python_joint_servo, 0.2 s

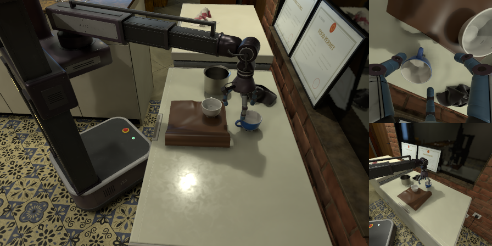R joints 63 163 163 -1 -87 -111, 396 -697 96, 1 -5 -100, 67 74 -3, 108, tips 0 -62 146, 53 31 147, -54 31 147. Torso joints 584. Camera -285 -1135 732, 48 55 -68, 76 -66 0
arm.servo_j([1.106, 0.163, 0.163, -0.012, -1.526, -1.944])
arm.gripper.move(0.108)
arm.move_thumb(0.000, -0.062, 0.146)
arm.move_index(0.053, 0.031, 0.147)
arm.move_middle(-0.054, 0.031, 0.147)
torso.move(0.584)

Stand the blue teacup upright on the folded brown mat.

arm.servo_j([1.114, 0.189, 0.189, -0.005, -1.563, -1.952])
